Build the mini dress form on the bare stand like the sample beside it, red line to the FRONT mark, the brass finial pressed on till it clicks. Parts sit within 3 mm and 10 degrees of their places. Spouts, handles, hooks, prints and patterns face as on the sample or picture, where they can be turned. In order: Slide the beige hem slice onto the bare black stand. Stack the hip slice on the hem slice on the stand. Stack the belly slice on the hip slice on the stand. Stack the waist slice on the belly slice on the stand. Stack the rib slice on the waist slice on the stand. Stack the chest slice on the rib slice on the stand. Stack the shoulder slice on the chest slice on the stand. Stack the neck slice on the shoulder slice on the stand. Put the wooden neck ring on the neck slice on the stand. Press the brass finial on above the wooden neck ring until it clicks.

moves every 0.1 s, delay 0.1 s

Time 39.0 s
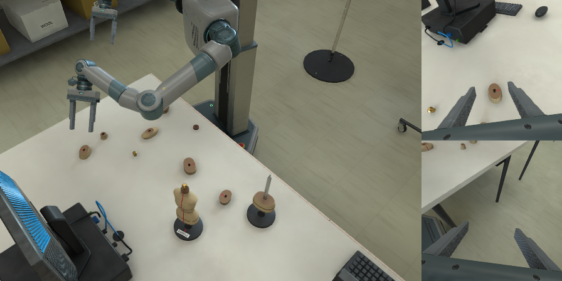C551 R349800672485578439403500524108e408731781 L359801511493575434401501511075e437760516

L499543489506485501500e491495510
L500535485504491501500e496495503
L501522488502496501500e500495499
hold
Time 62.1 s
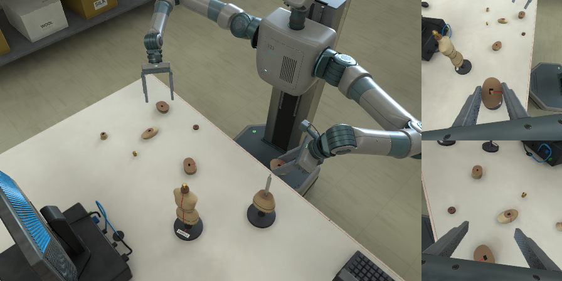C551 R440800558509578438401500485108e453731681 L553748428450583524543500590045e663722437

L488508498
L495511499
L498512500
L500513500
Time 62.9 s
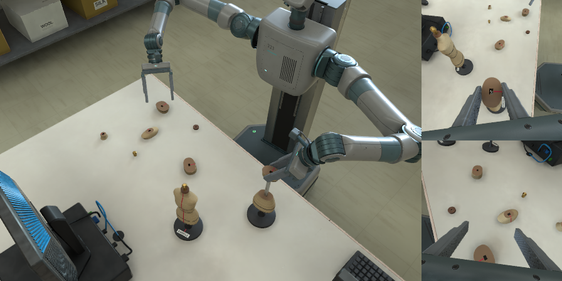C551 R440800558509578438401500485108e453731681 L550757427449583524543500590045e661726437

L501528501e503510500
L501537500e506512501
L501546500
L501553500
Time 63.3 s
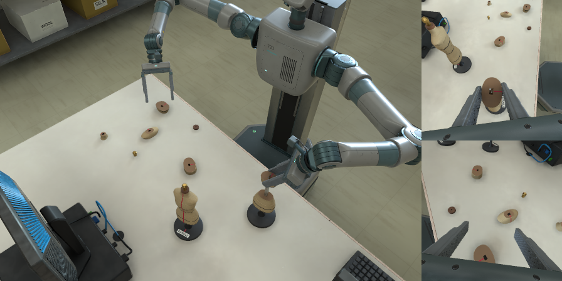C551 R440800558509578438401500485108e453731681 L550768427449583524543500590045e663730437

L502551500
L502545501
L502534501
L501523500
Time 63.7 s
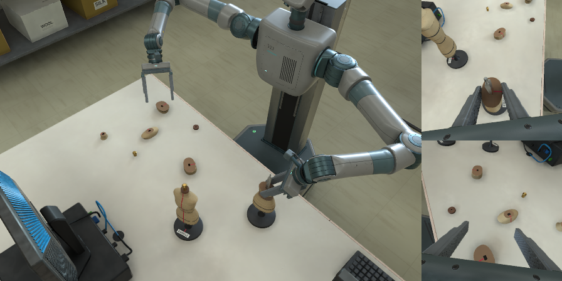C551 R440800558509578438401500485108e453731681 L550783427449583524543500590045e665736437

L501513500
hold
hold
hold
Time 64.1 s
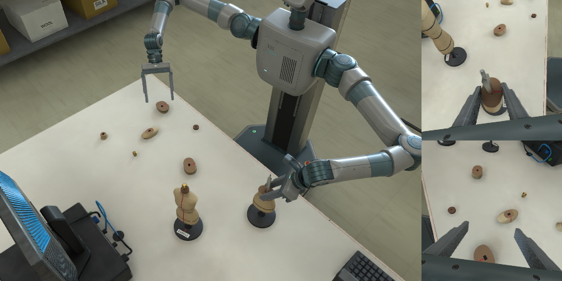C551 R440800558509578438401500485108e453731681 L550787427449583524543500590045e665737437

L501500501500501500522
hold
hold
L501498500
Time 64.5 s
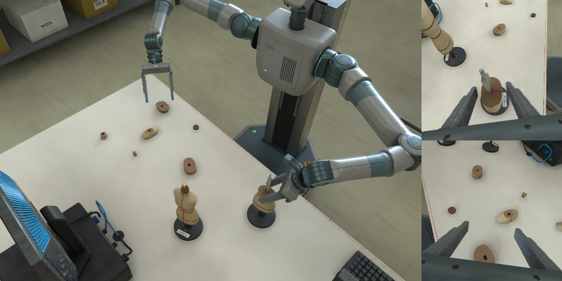C551 R440800558509578438401500485108e453731681 L550787427450583524544500590067e665737437

R500499503500500500479 L502497500
R499501513500499500500 L507488497
R498504527501499500500 L514478494
R496508544502497500500 L525465490
R495513555502496501500 L535458488e521485508
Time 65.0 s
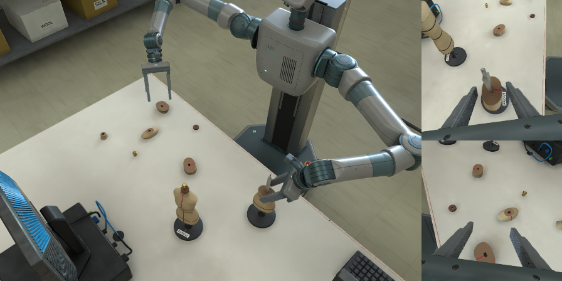C551 R440801562510578439401500484087e457725684 L552783426450583524544500590067e667735438

R496525551503495501500 L549464489e532487513
R498536539503495501500 L559476492
R501538519 L566494494
R502533504502497500500 L568508495
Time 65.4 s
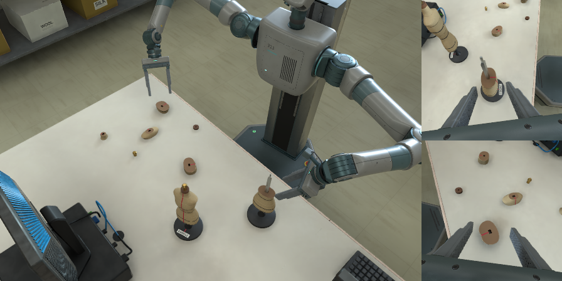C551 R438809577512580441402500479087e460719687 L568773422449583524543500590067e679733443

R502521497 L567521496
L564530497
L560538497
L557543498
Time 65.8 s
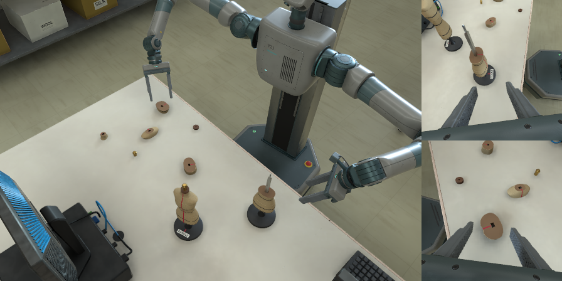C551 R439816577514581442403500477087e458723686 L588779421449583524544500590067e694735453

R501499501 L552546497
L546545497
L537538498
L528530499
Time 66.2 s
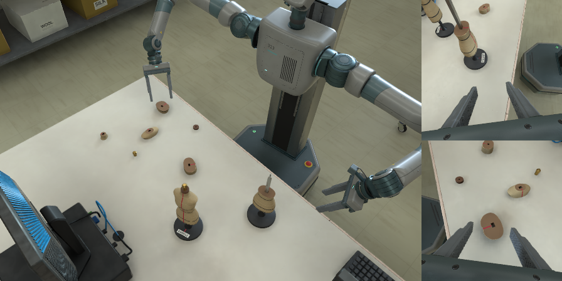C551 R439816577514581443403500477087e458723686 L605794420449583524544500590067e704737460

L517518500
hold
hold
hold
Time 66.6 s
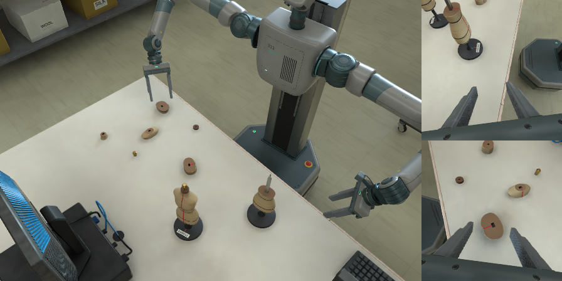C551 R439816577514581443403500477087e458723686 L610800420449583524544500590067e705737462

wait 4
L499499501
hold
hold
hold
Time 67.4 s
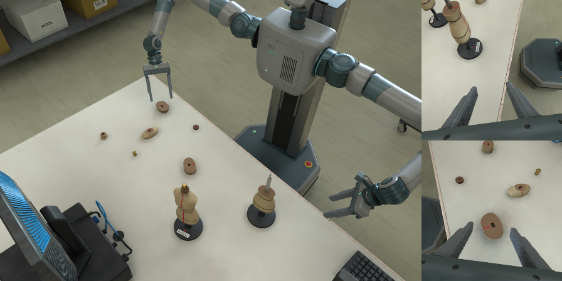C551 R439816577514581443403500477087e458723686 L610800420450583524544500590067e705737462

R501507496
R502514491500501500500
R503519487
R503520487
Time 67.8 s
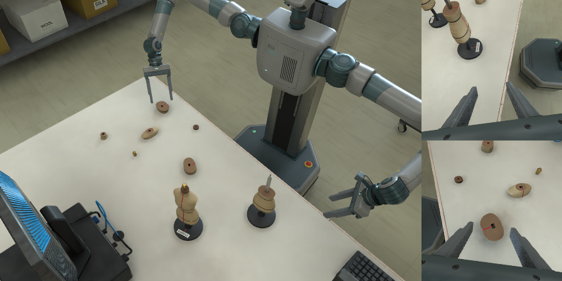C551 R439820575513581443403500477087e456726684 L610800420450583524544500590067e705737462

R503517488
R502514490
R501509493
hold
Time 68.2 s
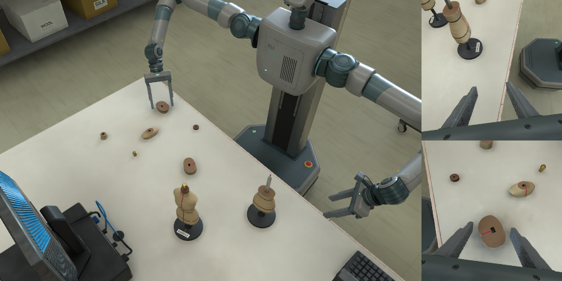C551 R440825571513581443403500478087e454731682 L610800420450583524544500590067e705737462

R501501499
hold
hold
R501499501500500500460
hold
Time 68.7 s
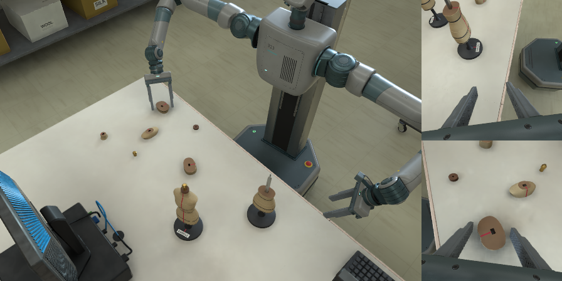C551 R440825571513581442403500478087e454732682 L610800420450583524544500590067e705737462

hold
hold
R500492501
R500480500
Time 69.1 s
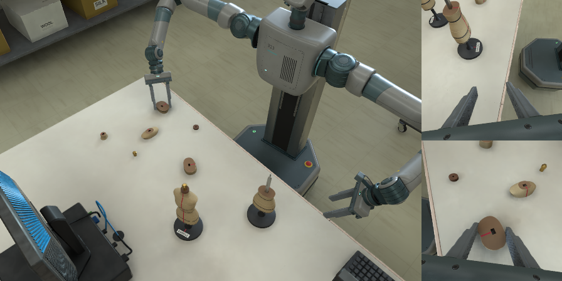C551 R440825571513581443403500478063e454732682 L610800420450583524544500590067e705737462

R504465496
R512453488
R522449477
R531452466500499500500
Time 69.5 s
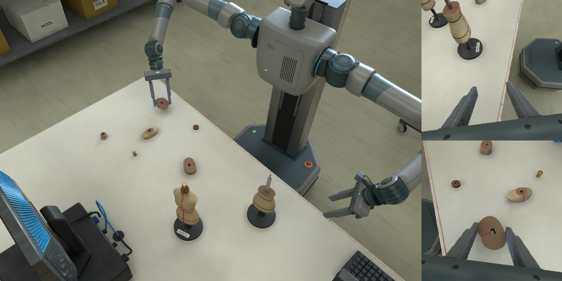C551 R442814568513581443402500478063e455728683 L610800420450583524544500590067e705737462

R537457458499498500500
R539460454499497500500
R540461453
R541462453500497500500
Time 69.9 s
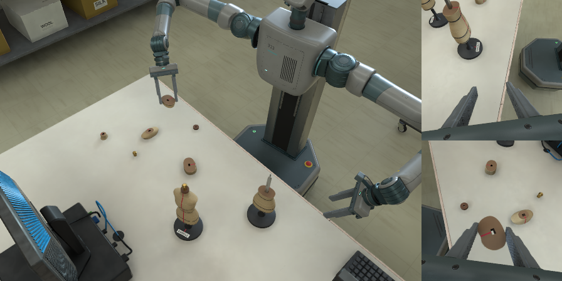C551 R453801555514581443403500476063e450738677 L610800420450583524544500590067e705737462

R542462453e470551443
R542463452499497500500e470547432
R542464451499497500500
R543465451499497500500
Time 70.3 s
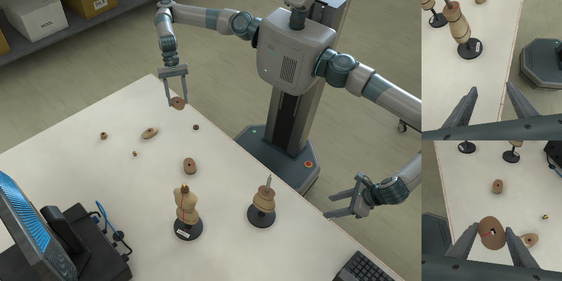C551 R467789540516581443404500473063e441754657 L610800420450583524544500590067e705737462

R543466451500497500500
R544467451500497500500
R545468450
R545470450499497500500
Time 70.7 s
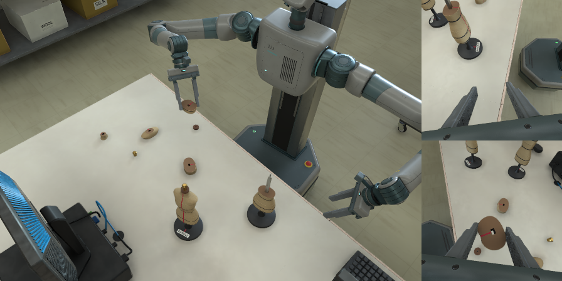C551 R481778524518581444405500470063e434761626 L610800420450583524544500590067e705737462

R545471449499497500500
R545472449499497500500
R545472449499497500500
R546474449
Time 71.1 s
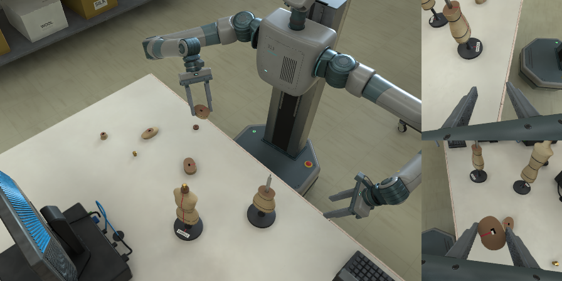C551 R497768505520581444406500467063e435758596 L610800420450583524544500590067e705737462

R546475449499497500500
R546476449
R546477449500497500500
R546478449
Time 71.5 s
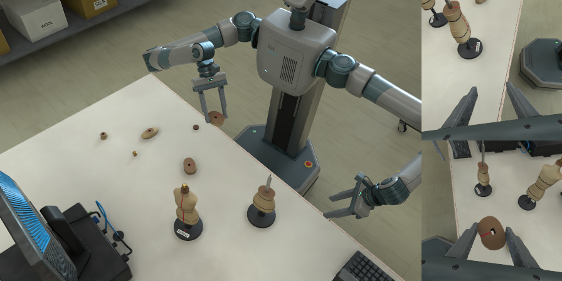C551 R510762490521581445407500464063e442752570 L610800420450583524544500590067e706737462

R547479448499497500500
R547481447
R547482447499497500500
R547483447
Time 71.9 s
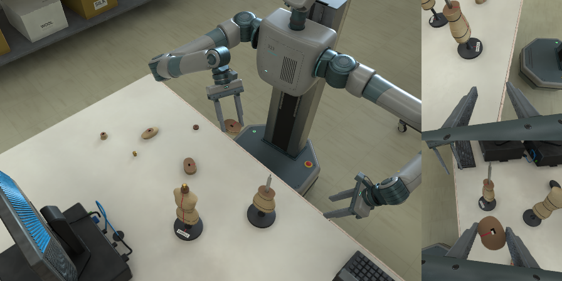C551 R527755471523581446408500461063e454746550 L610800420450583524544500590067e706737462

R547483447499497500500
R547485447
R546486448498498500500
R544488450
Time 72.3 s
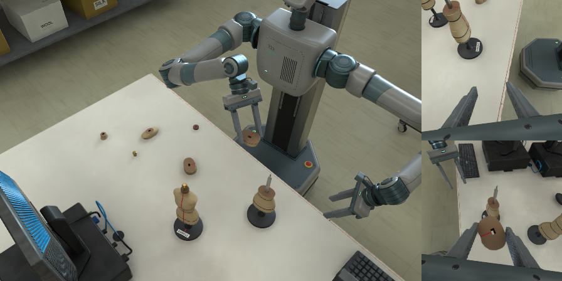C551 R541751456524581447409500459063e468739534 L610800420450583524544500590067e706737462

R539489455498499500500
R531491464
R521494476
R511496487
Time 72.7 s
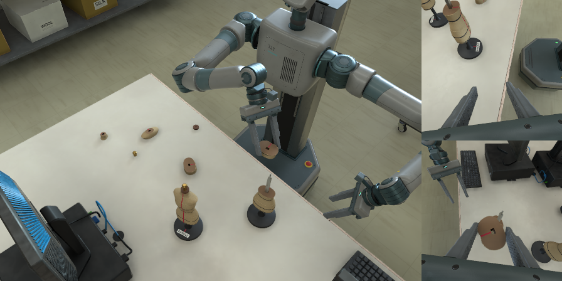C551 R553748442524581447409499458063e480734525 L610800420450583524544500590067e706737462

hold
hold
hold
hold
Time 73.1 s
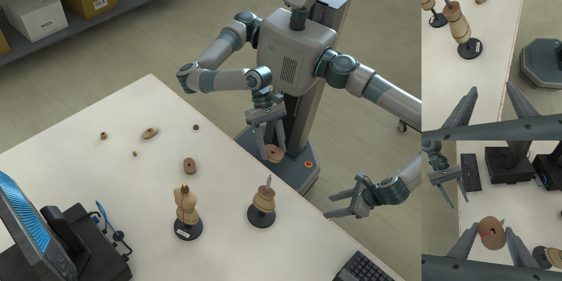C551 R555747439525580446409499458063e481734524 L610800420449583524544500590067e706737462

hold
hold
R499498502
R499498503501500500500
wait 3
R498500489
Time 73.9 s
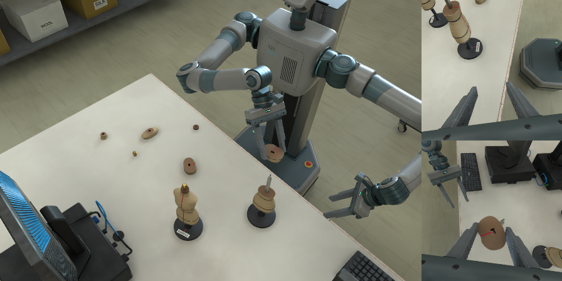C551 R555747440525581447409500458063e482733524 L610800420449583524544500590067e706737462

R497501476
R496502466
R496503464499500500500
R496504471
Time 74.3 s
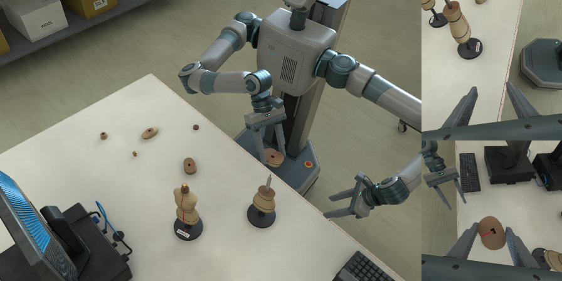C551 R554748430525581447409500458063e486732522 L610800420450583524544500590067e706737462

R496506480
R498509490
R499512496
R500513499
